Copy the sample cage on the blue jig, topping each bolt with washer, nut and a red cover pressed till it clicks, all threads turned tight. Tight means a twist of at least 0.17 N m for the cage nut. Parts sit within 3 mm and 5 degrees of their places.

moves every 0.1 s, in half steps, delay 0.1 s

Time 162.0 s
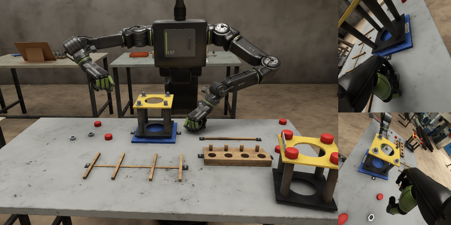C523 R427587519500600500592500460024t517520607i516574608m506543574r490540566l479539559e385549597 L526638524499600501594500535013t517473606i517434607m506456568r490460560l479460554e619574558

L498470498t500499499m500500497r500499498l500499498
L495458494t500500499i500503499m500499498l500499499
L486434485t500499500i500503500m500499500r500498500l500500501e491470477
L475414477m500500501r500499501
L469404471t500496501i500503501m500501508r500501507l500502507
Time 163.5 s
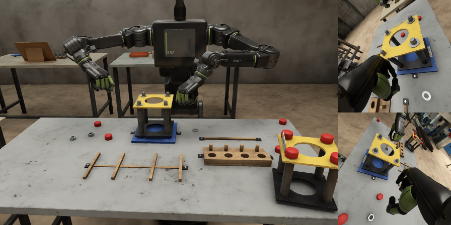C523 R427587519500600500592500460024t517520607i516574608m506543574r490540566l479539559e385549598 L516604514499600501594500535002t517466607i519443608m506457574r490460566l478461560e610560546

L529560529500482500500t499513500
L538572534500478500500t499507500i499493500
L538580536500476500500
L536582534500476500500
L530572531498478500500
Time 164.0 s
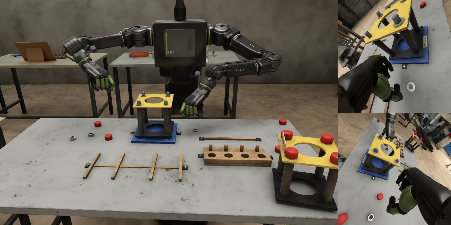C523 R427587519500600500592500460024t517520607i516574608m506543574r490540566l479539559e385549598 L524623522499600501585500553025t516480606i516426608m506457574r490460566l478461560e618570556

L523558524498482500500
L514536515500490500500
hold
hold
hold
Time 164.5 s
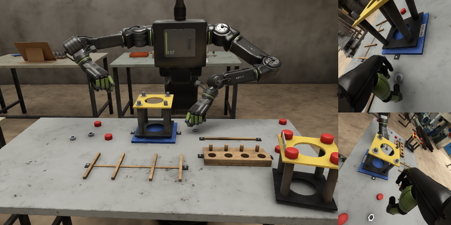C523 R427587519500600500592500460024t517520607i516574608m506543574r490540566l479539559e385549597 L527632525499600501580500560025t516480606i516426608m506457574r490460566l478461560e620574560

L500510498
L498522496
L498528496
L500526498
L502520500
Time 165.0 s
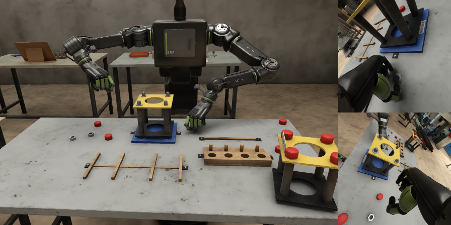C523 R427587519500600500592500460024t517520607i516574608m506543574r490540566l479539559e385549597 L526637524499600501580500560025t516480606i516426608m506457574r490460566l478461560e619577560

L500512502
hold
L502502504500498500500
Li500499501
L502502504500500500500
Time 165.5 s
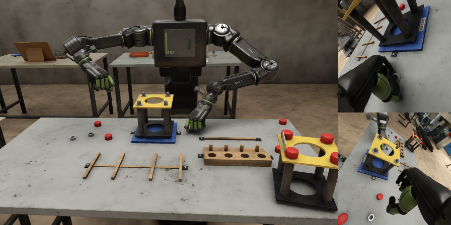C523 R427587519500600500592500460024t517520607i516574608m506543574r490540566l479539559e385549597 L526639523498600500579501561024t516480606i517426607m506457574r490460566l478461560e618578561

Lt501500500i500498501
Lt501496500i500504501
hold
L502502502
Lt500497500i500504500
Li500504500
Lt500497500i500504500
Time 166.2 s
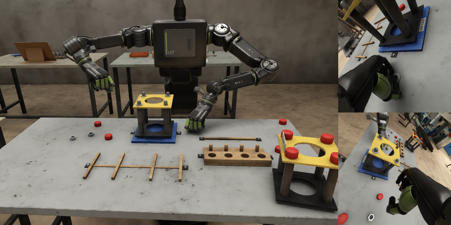C523 R427587519500600500592500460024t517520607i516574608m506543574r490540566l479539559e385549597 L526639523498600500580501561016t517476606i517432607m506457574r490460566l478461560e618578561

Li501504501
Lt501497501i501504501
Lt501497501i501504501
Lt500499500i500501500m500500499l501499499
Lt500497498i500503498m500500497r500500498l501499498
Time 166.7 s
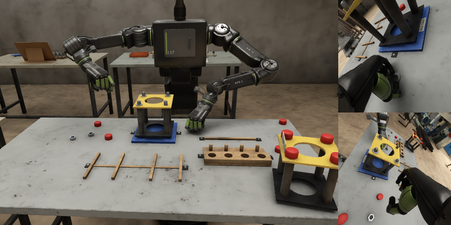C523 R427587519500600500592500460024t517520607i516574608m506543574r490540566l479539559e385549597 L526638523498600500580501561013t517474607i518435608m506457574r490460566l478461560e618578561

Lr500500497l501500497
Lm500500497l501500497
Lm500500497r500500497
Lm500500497r500500497l500500498
hold
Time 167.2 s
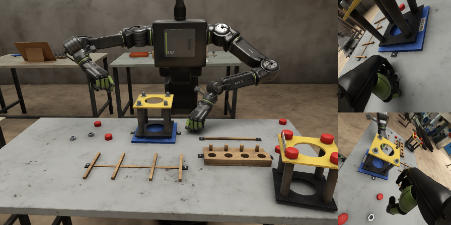C523 R427587519500600500592500460024t517520607i516574608m506543574r490540566l479539559e385549597 L526639523498600500580501561013t517473606i518434607m506457569r490460561l479461555e618578561

Lm500500497r500500497l500500498
hold
L502494502
L502484502m500499498r500499499l500499499
L498470498e501484490
L493458495e496478482
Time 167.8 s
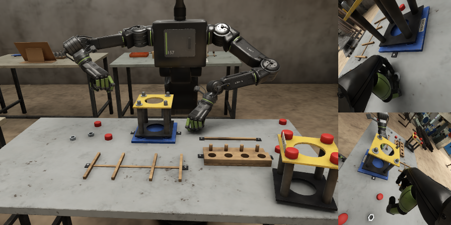C523 R427587519500600500592500460024t517520607i516574608m506543574r490540566l479539559e385549597 L526637523499600501580501561013t517473606i517434607m507456565r490460559l479460553e619576560

L482438486r499499499l500499499
L471420477
L465408472
L462406470
L461404472
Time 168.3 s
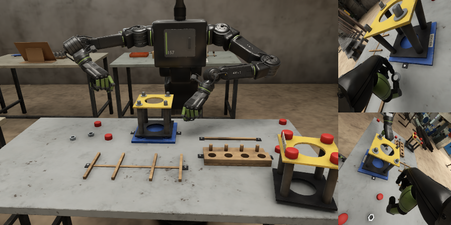C523 R427587519500600500592500460024t517520607i516574608m506543574r490540566l479539559e385549597 L519618518499600500580501560013t517473606i517434607m507455565r490459558l478459552e613568551

L463406472
L460406470e457452459
L452412471
L436428471
L424450472
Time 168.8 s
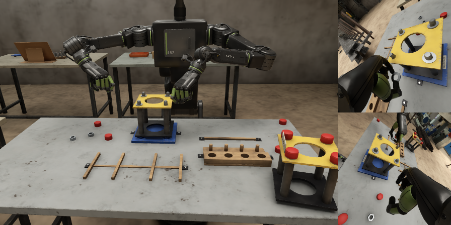C523 R427587519500600500592500460024t517520607i516574608m506543574r490540566l479539559e385549598 L507594510499600501580500560013t517473606i517434607m507455565r490459558l478459552e599557539

L431482478
L448506484
L475510493
L494504499
hold
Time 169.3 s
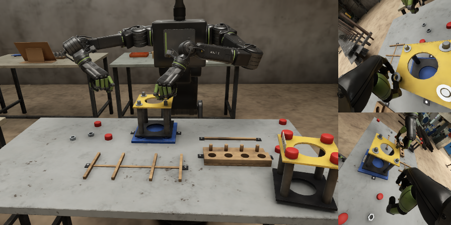C523 R427587519500600500592500460024t517520607i516574608m506543574r490540566l479539559e385549598 L493591505499600501580500560013t517473606i517434607m507455565r490459558l478459552e587557536

hold
hold
hold
L502500502
L502504500
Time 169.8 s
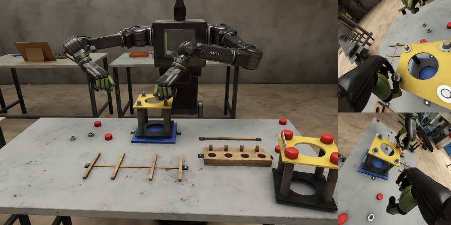C523 R427587519500600500592500460024t517520607i516574608m506543574r490540566l479539559e385549598 L493592505499600501580500560013t517473606i517434607m507455565r490459558l478459552e587557536

L502510500
L502516502
L502524502t499499499r500499499
L502526502
L502516502
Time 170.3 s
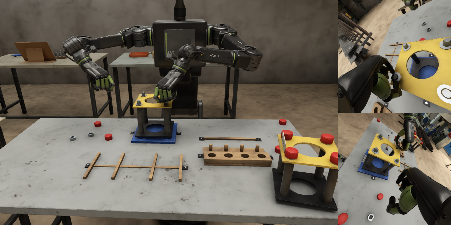C523 R427587519500600500592500460024t517520607i516574608m506543574r490540566l479539559e385549598 L493596504499600501580500560013t517473606i517434607m507455565r490458557l478459552e587560536

L502504502
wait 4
L502500504
hold
hold
L504502502500502500500i501503499
Lt500499500i500501500
